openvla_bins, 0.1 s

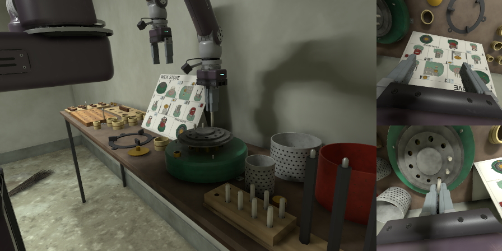R 79 -60 786, 5 96 27, -60 -19 78, 9. L -105 -264 970, 6 96 28, -60 -18 78, 94. Base. Camera 352, -6 -96 -28

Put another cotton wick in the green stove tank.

128 134 130 128 128 128 0 128 128 128 128 128 128 255 128 128 128
